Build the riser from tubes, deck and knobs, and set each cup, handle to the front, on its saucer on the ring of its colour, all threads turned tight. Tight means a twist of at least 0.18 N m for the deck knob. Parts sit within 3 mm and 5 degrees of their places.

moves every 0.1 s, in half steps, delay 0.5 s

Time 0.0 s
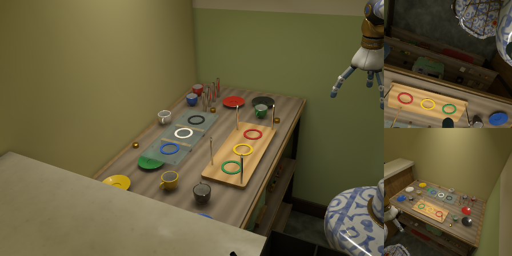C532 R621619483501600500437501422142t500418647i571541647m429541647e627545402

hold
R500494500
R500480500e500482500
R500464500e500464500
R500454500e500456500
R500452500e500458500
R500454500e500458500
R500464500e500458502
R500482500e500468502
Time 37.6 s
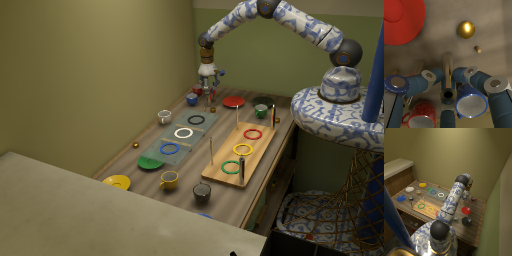C532 R508678626500600501403501474013t500485647i513507647m488507647e568575589

R502418496500490500500
R508418482500478500500
R514428464500464500500
R522434444500452500500
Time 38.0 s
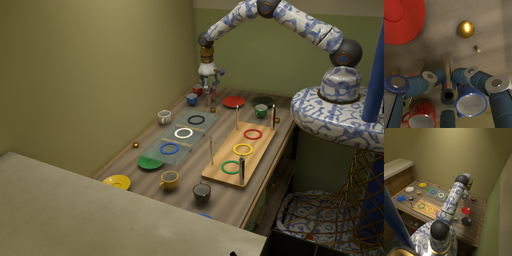C532 R508675626500600501403501474011t500487645i513507646m489506646e570573588

R529438428500446498500
R535446416498444498500m523490485
R535452412498442498500
R537458412500442498500
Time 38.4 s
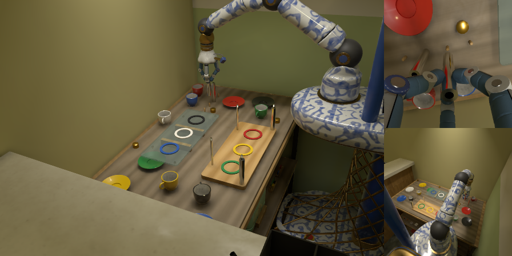C532 R509658624500600501407500463011t500487645i512508646m489505646e576562585

R537462408500442498500
R539466406498442498500
R539468408498442498500i478485484m523490485
R537472408498442500500
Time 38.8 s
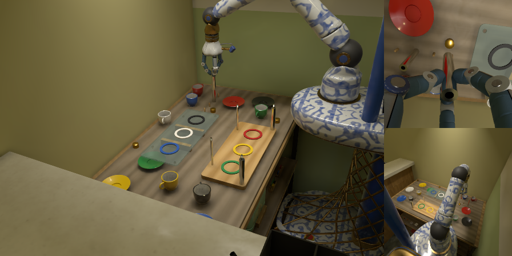C532 R516646608500600501430501429011t500487645i512508646m489505646e586549577

R537476406498444500500
R535482410498450498500
R533490418500456498500
R524502440500472498500m523491486
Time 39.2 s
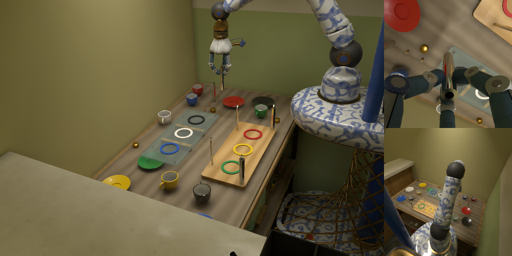C532 R524638588500600501467501406011t500487645i512508646m489505646e597540569

R516510462498488498500
R506508482
hold
hold
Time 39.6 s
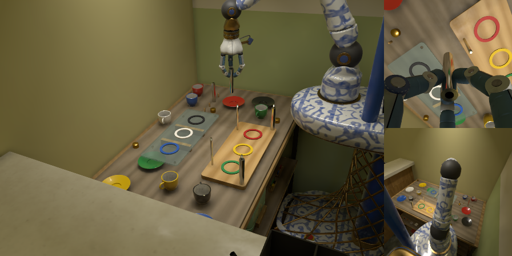C532 R531633568499600501506501400011t500487645i513507646m489506646e606535562

hold
R500516502
R498530502498500498500
R498532500
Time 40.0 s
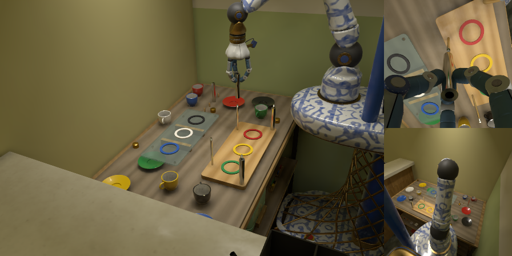C532 R534635561500600501515501401011t500487645i513507646m489506646e607535560

R500526500
R502518500
R500514500
R500514500
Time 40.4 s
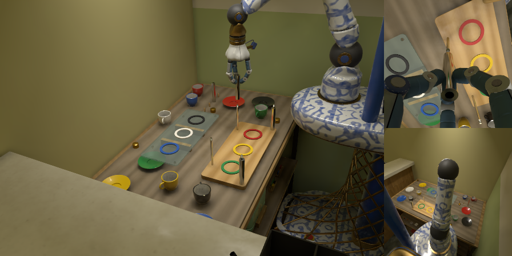C532 R534638561501600500515500401011t500487645i513507646m489506646e605536561

R500512500m523492486
R500506500
hold
hold
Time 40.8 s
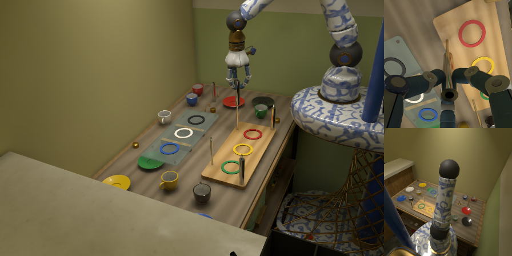C532 R534643561501600500515500401011t500487645i513507646m489506646e602537562

R500514500
R500534502e482508498
R500552502
R500564500
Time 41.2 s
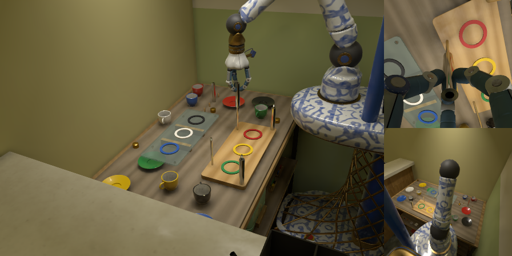C532 R534645561501600500515500401011t500487645i513507646m489506646e601537562

R500570500
R500570500
R500564500
R502556500
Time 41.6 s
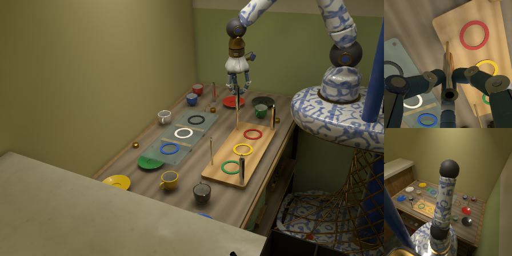C532 R534651561501600500516500401011t500487645i513507646m489506646e597539563

R502542500
R500526500t500513493i483488488m517493490
R500512500t500504498i494496497m506498497
Rt500499500i501500500m499500500
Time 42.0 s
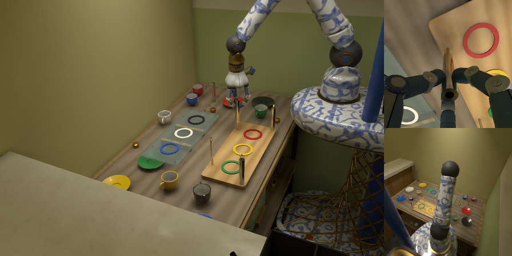C532 R534667561501600500516500401011t500487645i513507646m489506646e588544565

Rt500499500i501501500m499501500
Rt500498500i501501500m499501500
Rt500498500i501501500m499501500
Rt500494500i504503500m494503500
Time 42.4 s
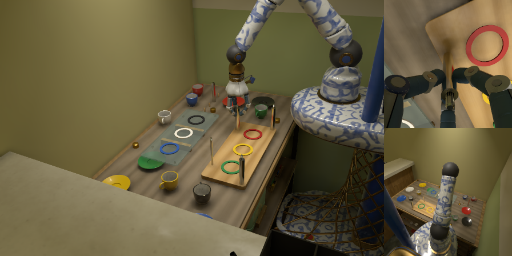C532 R534673561501600500516500401011t500487645i513507646m489506646e584547566

Rt500493500i506504500m492505500
Rt500494500i505503500m493504500
hold
Rt500498500
hold
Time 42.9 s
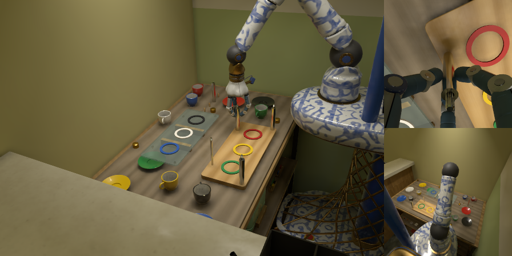C532 R534673561501600500516500401018t500483646i516509646m486508646e584547565

Rt500499501
hold
hold
R500480500
R500460500
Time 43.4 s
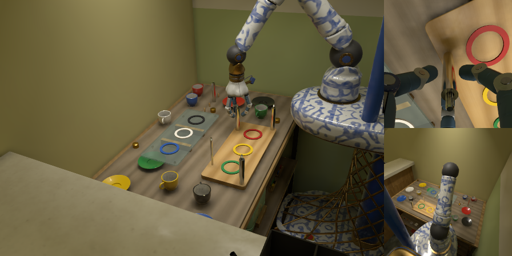C532 R534673561501600500516500401032t500476647i521512646m479512646e584547565

R502446500
R500444502t500497500i503501500m498501500
R500458514t500492500i507504500m493504500
R502478532500504500500t500486500i512507500m488507500
R504494556500514500500t500483500i515509500m485509500
R503506576500524500500t500482500i516509500m483510500
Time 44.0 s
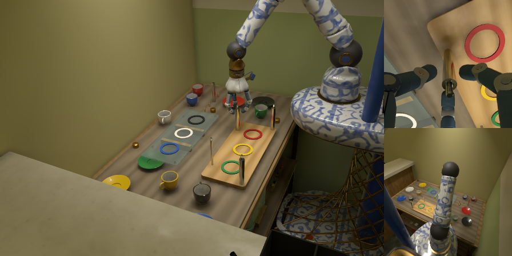C532 R534666561501600500516500401032t500476647i521512646m479512646e589544565

R503516590500530500500t500482500i517510500m483510500
R503522596502534500500t500482500i517510500m483510500
R505526596502534500500t500482500i517510500m483510500
R505528594502534500500t500483500i516509500m484509500
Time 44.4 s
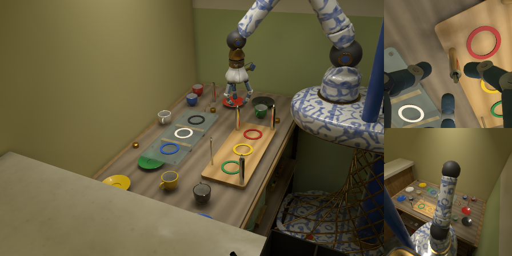C532 R534660568501600500511500401056t500463647i531518647m469518646e593542567

R505530594502534500500
R505532594502534500500
R505534592502534502500
R503536590502532502500
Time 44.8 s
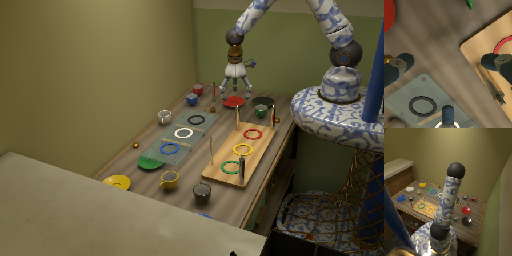C532 R535665588501600500487500401101t500441647i550529647m450529647e591545574

R503538586502532500500
R503540576502528500500
R504538556502518502500
R502530534500508502500
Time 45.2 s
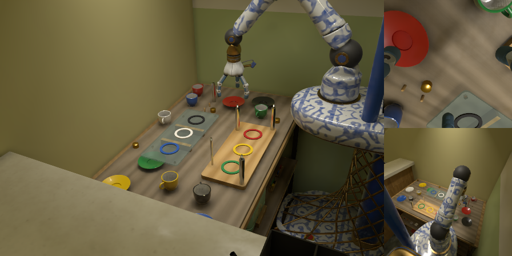C532 R537672608501600500462500408124t500430647i561535647m439535647e588551584

R502516514
R502506504502502500500
R500500500
hold
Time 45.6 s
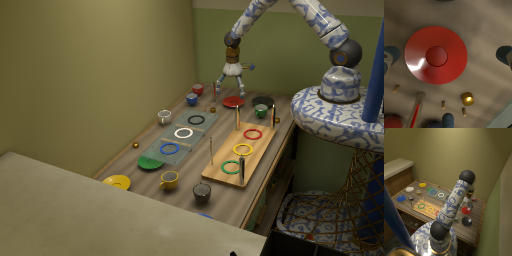C532 R538680625501600500444501417125t500430647i561535647m439535647e584559593

hold
hold
R500514500
R500532500
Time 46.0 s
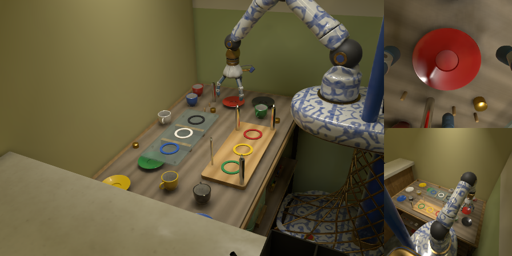C532 R538683627500600501443501418125t500430647i561535647m439535647e583561594

R500544500
R500548498t500504500i499499500m502499500
R500538500t500509500i494496500m507496500
R500526500t500512500i491495500m510494500
R500514500i490495500m510494500
